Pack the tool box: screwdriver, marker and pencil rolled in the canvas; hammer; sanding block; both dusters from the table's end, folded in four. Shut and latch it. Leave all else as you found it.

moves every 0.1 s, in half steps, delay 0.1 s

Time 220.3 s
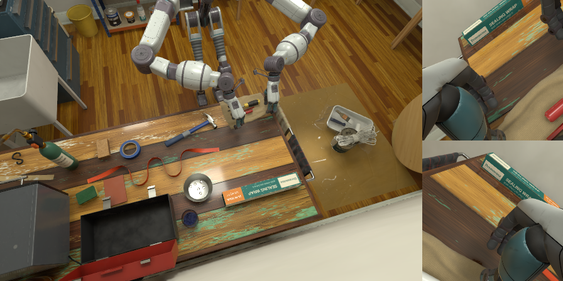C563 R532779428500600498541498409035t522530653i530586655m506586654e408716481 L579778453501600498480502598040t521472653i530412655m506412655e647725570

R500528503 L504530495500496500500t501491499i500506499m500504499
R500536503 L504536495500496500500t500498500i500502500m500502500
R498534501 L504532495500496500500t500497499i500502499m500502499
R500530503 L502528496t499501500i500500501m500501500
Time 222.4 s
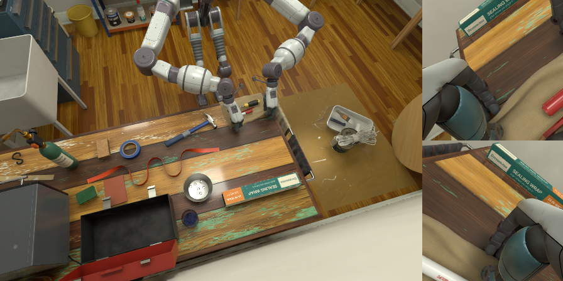C563 R532790428500600499541499409016t521537653i530572654m506575654e408722482 L580789452500600499477501597012t521461653i530427654m506431655e646730570

Rt500505500i500496500m500495500 Lt501494500i500505500m500505500
Rt500505500i500496500m500495500 Lt501493500i500505500m500505500
Rt500505500i500495500m500495500 Lt501493500i500505500m500505500
Rt500507500i500495500m500495500 Lt500492499i500505500
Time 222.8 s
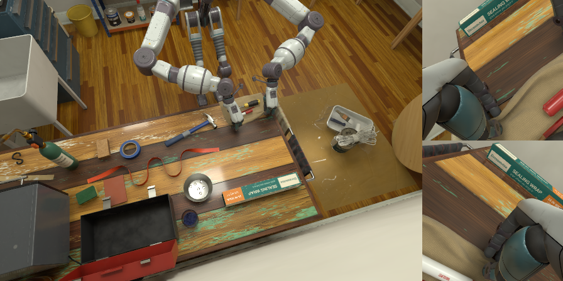C563 R532790429500600499541499409007t521541654i530567655m506568654e408722482 L580789452500600499477501597001t521456654i530433655m506437655e646730570

Rt500507500i500495500m500495500 Lt500491499i500506499
Rt500508499i500495499m500495500 Lt500491499
Rt500509499 Lt502483494i499510496m500505497
Rt500509499 Lt503470488i498519492m501510495
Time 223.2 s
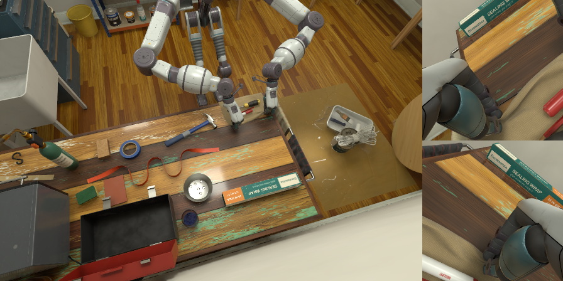C563 R532790429500600499541499409000t521544654i530563655m506562655e408722482 L580789452500600499477502597000t521453655i530435655m506438655e646730570

Rt501511497i500495499m500497499 Lt505461482i498526488m501513493
Rt503524491i499485494m501492496
Rt505536484i498477489m501488493
Rt505539482i498475488m501488493
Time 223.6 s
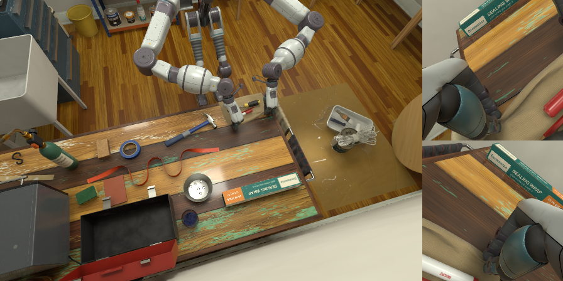C563 R532790428501600499541499409000t521547654i530561655m506561655e408722482 L580789452500600498477502597000t521453654i530436655m504442654e646730570

Lm503509495
hold
hold
hold
